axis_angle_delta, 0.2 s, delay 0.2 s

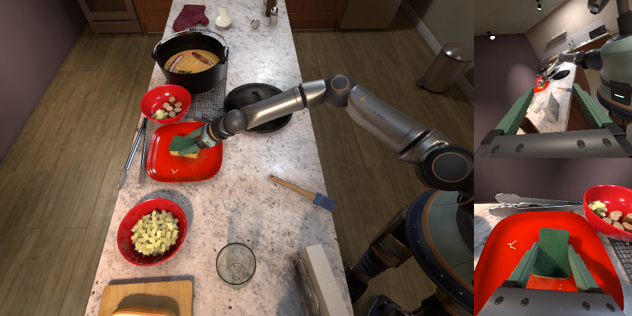R 328 -849 958, 46 -64 -62, -82 -57 -2, 55. L 392 47 1260, -41 -91 -7, -84 40 -36, 80. Camera 581 -348 1655, -40 -40 -83, -69 72 -2

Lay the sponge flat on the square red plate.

right position: 0.0 0.0 0.3; rotation: 0.69 0.72 -0.07 0.2; gripper: 5.4
left position: 0.0 0.0 0.0
